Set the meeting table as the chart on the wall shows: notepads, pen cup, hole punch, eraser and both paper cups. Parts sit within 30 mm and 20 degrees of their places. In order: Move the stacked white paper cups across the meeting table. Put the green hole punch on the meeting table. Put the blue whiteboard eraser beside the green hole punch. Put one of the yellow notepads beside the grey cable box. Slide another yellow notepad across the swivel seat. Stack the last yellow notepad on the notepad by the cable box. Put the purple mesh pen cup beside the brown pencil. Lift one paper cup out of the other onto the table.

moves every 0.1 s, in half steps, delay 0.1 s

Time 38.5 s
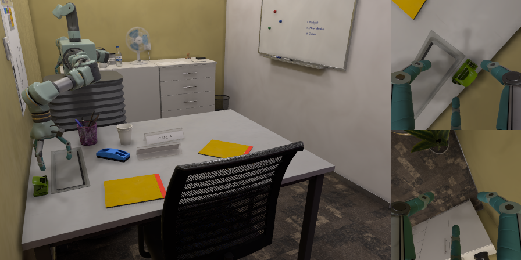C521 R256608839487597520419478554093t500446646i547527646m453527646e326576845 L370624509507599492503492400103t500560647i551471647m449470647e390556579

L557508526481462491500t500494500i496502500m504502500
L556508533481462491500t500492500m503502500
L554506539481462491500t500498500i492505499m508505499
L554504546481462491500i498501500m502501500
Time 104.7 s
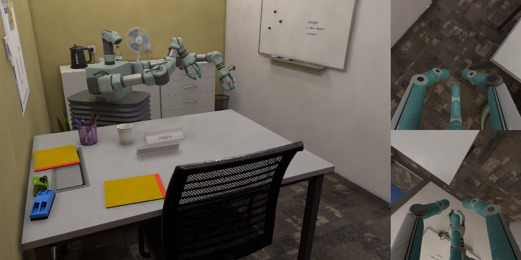C521 R503594757555583511458515590029t500477647i520512647m481511646e452581695 L560625804545587478500475403030t500523647i520489647m480488647e462579831

B500499539
B500499533
B500499527
B500499522
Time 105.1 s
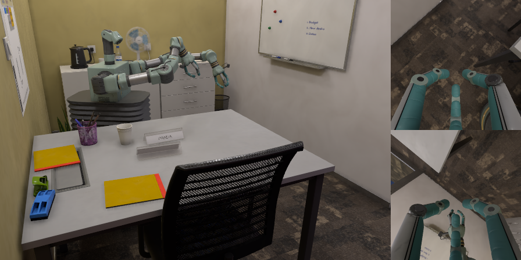C521 R501594771553583516450515585029t500477647i520512647m481511646e456581702 L553625823546587482509475404030t500523647i520489647m480488647e455579839

B500499517
B500500511
B500500505
B500498508
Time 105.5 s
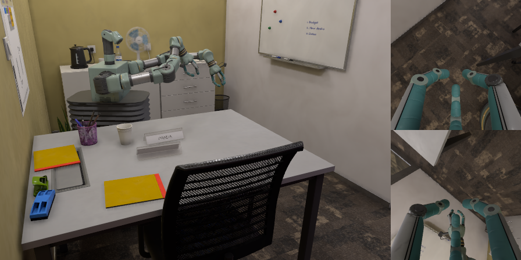C521 R500594777552583519446515583029t500477647i520512647m481511646e458581707 L549625832547587484514475404030t500523647i520489647m480488647e450579843

B501493521
B502487539
B503483554
B504480565
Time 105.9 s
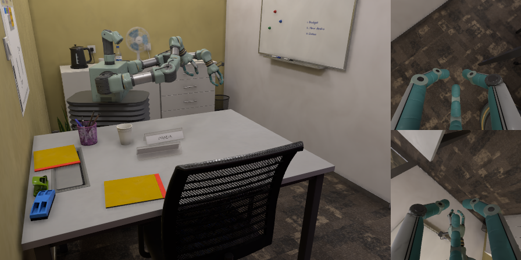C521 R498594783551583522441515579029t500477647i520512647m481511646e460581710 L544625840548587487520475405030t500523647i520489647m480488647e444579845

B505478571
B505477573
B504478570
B503480562
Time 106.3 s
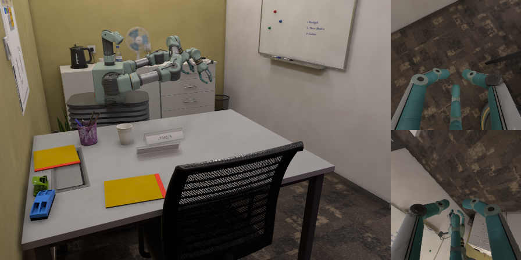C521 R489594800546583531427515567029t500477647i520512647m481511646e466581721 L523625865550587497538475411030t500523647i520489647m480488647e425579851

B503484550
B502489534
B501495517
hold
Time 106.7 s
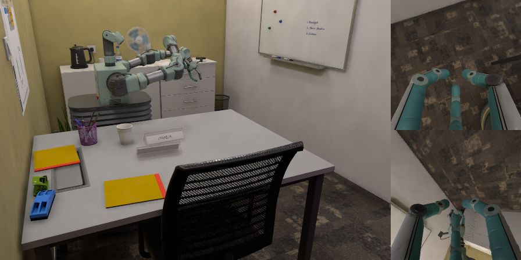C521 R481594811541583538418515555029t500477647i520512647m481511646e469581730 L505625881550587504550475417030t500523647i520489647m480488647e409579853

hold
hold
hold
R503500466499504498500t500498500i502501500m498502500
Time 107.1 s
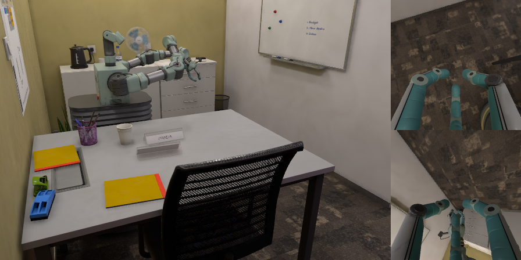C521 R480594812541583538418515554029t500477647i520512647m481511646e470581731 L504625882550587504551475418030t500523647i520489647m480488647e409579853

R508504436499506496500t500489500i509505500m490506500
R514506399498510494500t500481500i516509500m484510500
R520506381498512492500t500476500i521512500m479512500
R521508368498516492500t500475500i523513500m477513500e546486392
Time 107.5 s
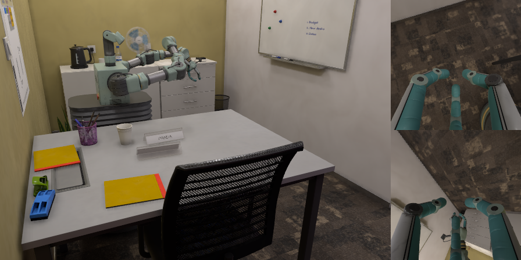C521 R482595803543582536420517557049t500467647i528516647m472516647e474580723 L504625882550587504551475418030t500523647i520489647m480488647e409579853

R520510366496516493500t500474500i524514500m476513500e539486390
R520510366496516493500t500474499i524514499m476514499e532488388
R523510368494516493500t500478500i521512499m479512500
R522510366494516493500
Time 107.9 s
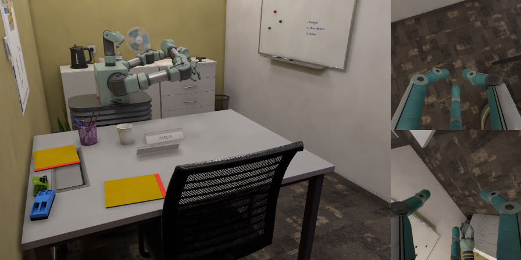C521 R486597780551580531426522564116t500433647i557533648m443533647e482576702 L504625881550587504551475418030t500523647i520489647m480488647e409579853

R520510366494516493500t500494500
R520510366494516493500m499501500e505492387
R521510368494516493500e500500390
R521510368494516493500e495508389
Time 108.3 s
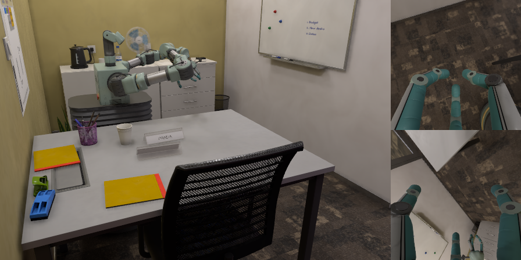C521 R490599756557578523434527570142t500419647i570541647m430540647e484572681 L504625881550587504551475418030t500523647i520489647m480488647e409579853

R521510368494516493500
R521510368492516494500
R523510368492516494500
R523510368492516494500e470522390
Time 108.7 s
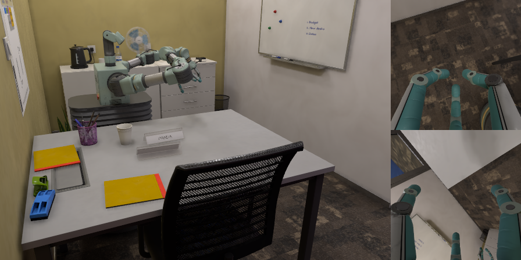C521 R495602732563577515442533575142t500419647i570541647m430541647e482573660 L504625881550587504551475418030t500523647i520489647m480488647e409579853

R523510368493516496500e465530391
R521510368493516496500e459534393
R519510369491518496500e456538398
R514510368490518494500e449538402
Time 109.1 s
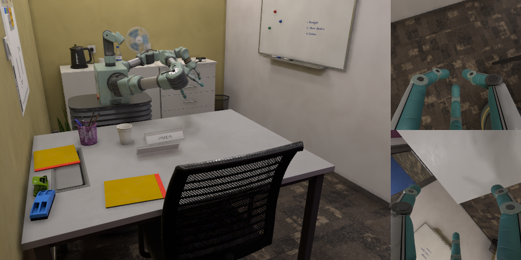C521 R499604708566575505451538579142t500419647i570541647m430541647e476577639 L504625881550587504551475418030t500523647i520489647m480488647e409579853

R512512368490518494500
R510512369490518494500
R508510367489518497500
R504510368489518497500
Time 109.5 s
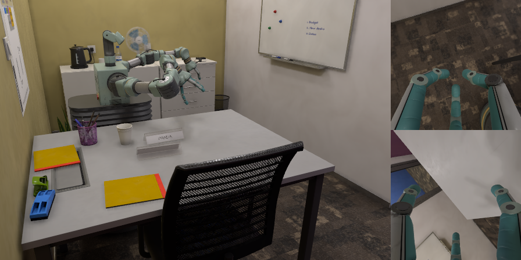C521 R502606684568573494461544581142t500419647i570541647m430541647e465584621 L504625881550587504551475418030t500523647i520489647m480488647e409579853

R502510367489518497500
R498512368489520497500
R496510369489520497500
R492510370487520497500
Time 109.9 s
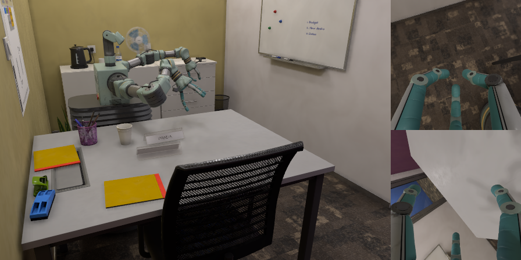C521 R503609657568570480473550582142t500419647i570541647m430541647e446590603 L504625881550587504551475418030t500523647i520489647m480488647e409579852

R488508369487520497500
R486510369487520499500
R482510370487520499500
R479510369487520499500
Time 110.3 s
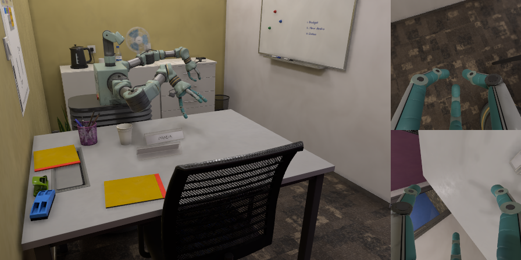C521 R502611636566568468482556581142t500419647i570541647m430541647e432592595 L504625881550587504551475418030t500523647i520489647m480488647e409579852

R475510370488522501500
R472508371486522502500e422506479
R468510374486522502500e427510484
R466510374486522502500e430510488
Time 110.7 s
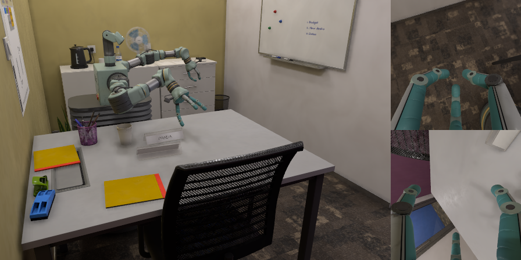C521 R498613612560565454492562578142t500419647i570541647m430541647e415592590 L504625881550587505551475418030t500523647i520489647m480488647e409579852

R464510373486522504500e435508490
R460510374487522506500e440508493
R456508375487522506500e447508496
R453508378487522506500e449506497
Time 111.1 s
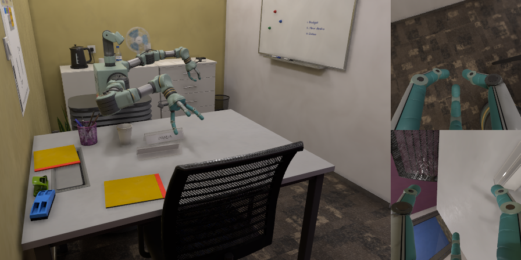C521 R491616586551562440501569572142t500419647i570541647m430541647e399594587 L504625881550587505551475418030t500523647i520489647m480488647e409580852

R451508379487524506500e456504497
R447508380488524507500e460504498
R445508380488524507500e465506501 Le503504497
R441508381488524509500e469506502
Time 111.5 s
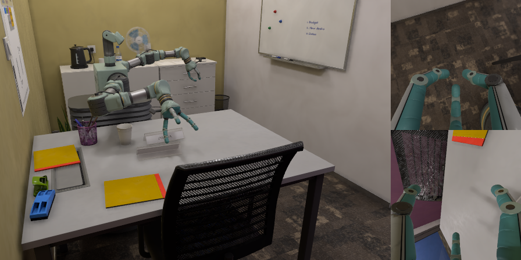C521 R482618563539559429508575566142t500419647i570541647m430541647e391595587 L504625881550587505551475418030t500523647i520489647m480488647e409580852

R440508384488524509500e471504501
R436508385488524509500e478500502
R438508392490522509500e484502502
R456504427493516506500e490500501
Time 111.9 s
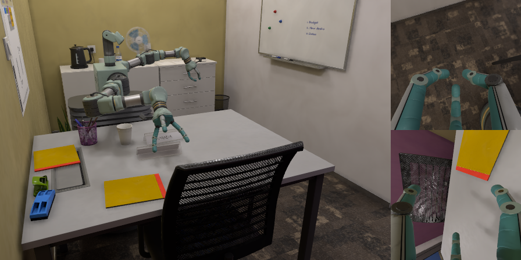C521 R473619544526556421512579560142t500419647i570541647m430541647e387596588 L504625881550587504551475418030t500523647i520489647m480488647e409580852

R476500465e498504501
Re502498499
R499494502
hold
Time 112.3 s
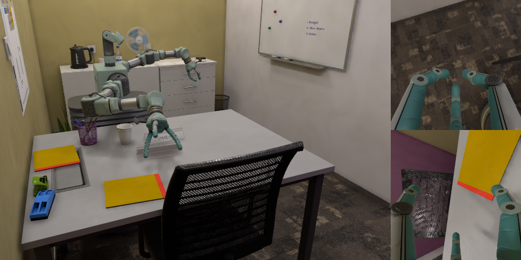C521 R467620534519554418514581557142t500419647i570541647m430541647e386596588 L504625881550587505551475418030t500523647i520489647m480488647e409580852

hold
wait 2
R499496502
R500496506
hold
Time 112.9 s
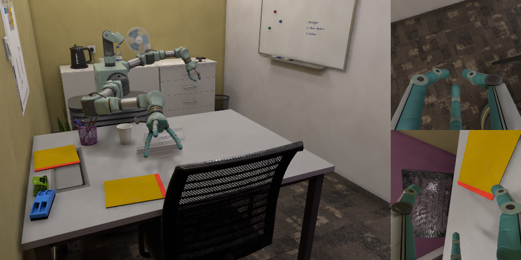C521 R467620535519554418514581557142t500419647i570541647m430541647e386595588 L504625881550587505551475418030t500523647i520489647m480488647e409580852

hold
hold
R473500462497508505500
R450504422494516510500e500502500
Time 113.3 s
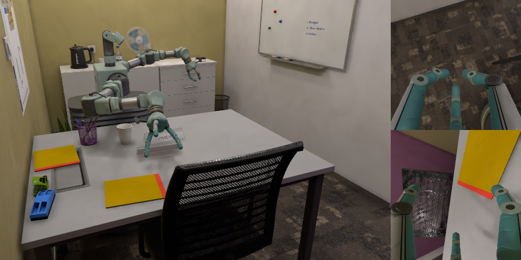C521 R467620535519554418514581557142t500419647i570541647m430541647e386595588 L504625881550587505551475418030t500523647i520489647m480488647e409580852

R429508391491524513500e502502499 Le506504498
R428508387491524513500e508506500
R429506389493524512500
R427508389493524514500
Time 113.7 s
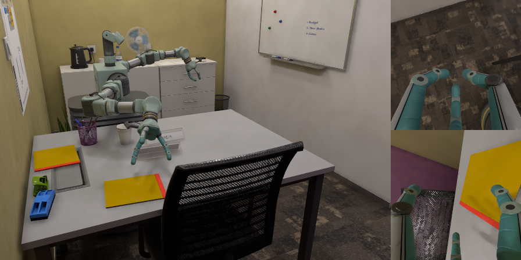C521 R454622514501551414515585550142t500419647i570541647m430541647e387595588 L504625881550587505551475418030t500523647i520489647m480488647e409580852

R427508389493526514500
R427508389493526514500
R432508394495524514500e565500497
R436506399497522513500e581504501
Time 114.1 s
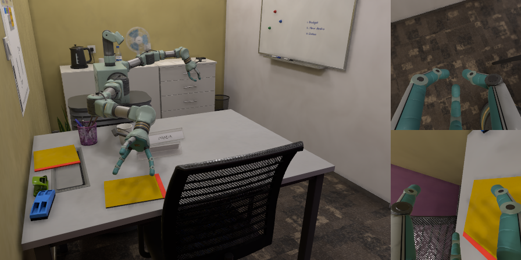C521 R443624496485548413515588546142t500419647i570541647m430541647e392594587 L504625881550587505551475418030t500523647i520489647m480488647e409580852

R447504417497518511500
R459502439498514509500
R476498465497508505500
hold
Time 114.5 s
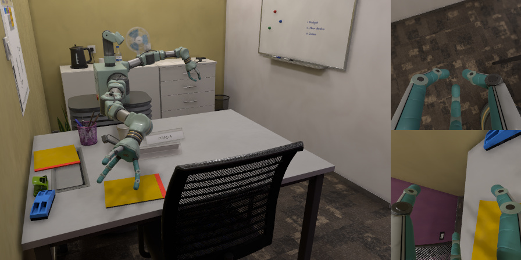C521 R433625481473545415514589543142t500419647i570541647m430541647e406595588 L504625881550587505551475418030t500523647i520489647m480488647e409580852

hold
hold
R496520501502500499500
R494546500504500499500
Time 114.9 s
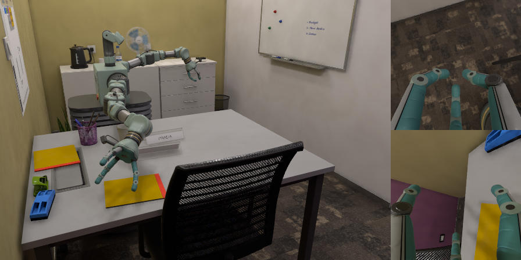C521 R433625480472545415514590542142t500419647i570541647m430541647e410595588 L504625881550587505551475418030t500523647i520489647m480488647e409580852

R496564499
R496564499
R499552502501500498500
R499540502
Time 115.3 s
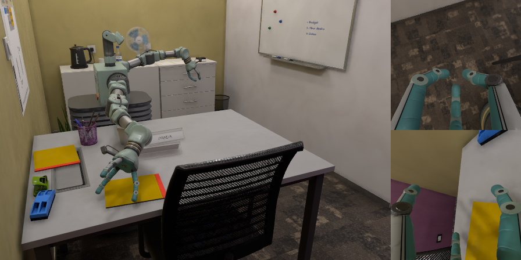C521 R432637480472546416514589544142t500419647i570541647m430541647e412599589 L504625881550587505551475418030t500523647i520489647m480488647e409580852

R497522503
hold
hold
hold
R502498506
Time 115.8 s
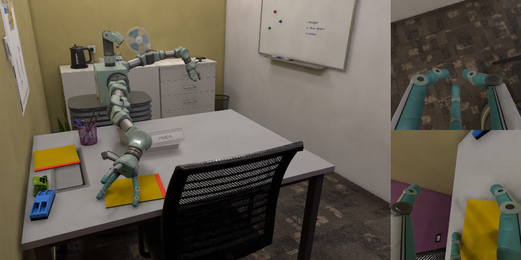C521 R432641480472547416515588544142t500419647i570539647m430539647e413601589 L504625881550587505551475418030t500523647i520489647m480488647e409580852

R503498512i500502499m500502499
R507498517
R509498518m499503499
R524496527i501503500
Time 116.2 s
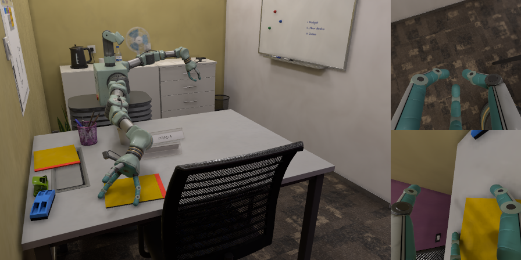C521 R433641482472547416515588544142t500419647i569539647m430539647e411600589 L504625881550587505551475418030t500523647i520489647m480488647e409580852

R538498533i501504500m499504499
R550498540
R555498543
R559498544m499504499
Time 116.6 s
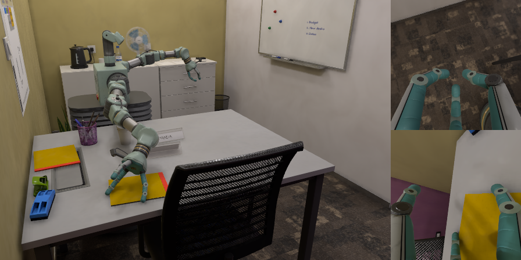C521 R440641488472546416515589544142t500419647i571540647m430539647e410599589 L504625881550587505551475418030t500523647i520489647m480488647e409580852

R559498544i499504499m499504499
R559498544
R558498545m499505499e530504504
R555498541e529506507
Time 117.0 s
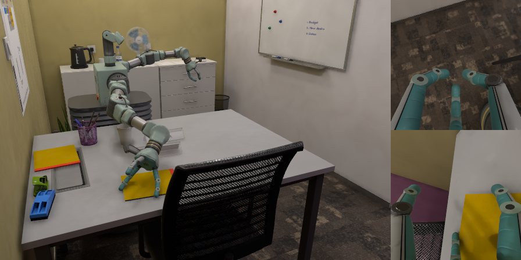C521 R450641495472546416515589544142t500419647i571540647m430540647e413599589 L504625881550587505551475418030t500523647i520489647m480488647e409580852

R547500537
R531500525i498504500
Rm499505498
hold
